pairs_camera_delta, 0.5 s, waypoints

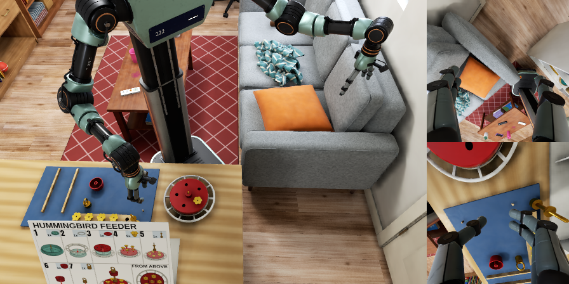R -269 186 1135, 3 60 80, -25 78 -57, 39, tips 0 -28 145, 12 28 147, -12 27 147. L 559 -232 1195, 3 59 80, -79 51 -35, 126, tips 0 75 145, 12 -74 147, -12 -74 147. Base. Camera 1111, -3 -60 -80

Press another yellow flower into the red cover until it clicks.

R: position x=-108 y=+73 z=-23 rotation rx=+0.3 ry=+2.0 rz=+3.1 grip=-1 thumb thumb_x=+0 thumb_y=-1 thumb_z=+0 index index_x=+0 index_y=+0 index_z=+0 middle middle_x=+0 middle_y=+0 middle_z=+0 | L: position x=+0 y=+0 z=+0 | base forward=+0 left=+0 turn_left=+0.0
